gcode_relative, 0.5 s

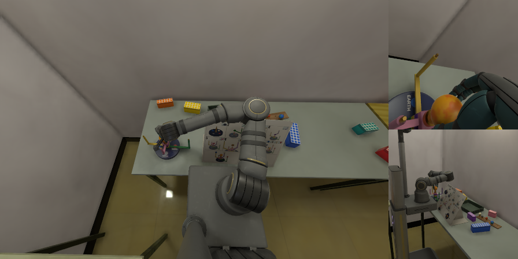R 322 332 141, -1 -1 -100, 76 65 -1, 45, tips 13 11 105, 18 69 106, 3 69 105. Base. Camera 7 161 752, 52 1 -86, 2 -100 0

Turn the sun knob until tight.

G91 G1 X1.3 Y-0.3 Z-1.7 A0.0 B-0.4 C-59.4 S25.5
M100 (thumb) 1.9 18.7 -3.8
M100 (index) -0.7 -12.4 -1.5
M100 (middle) 0.1 -6.9 -0.4
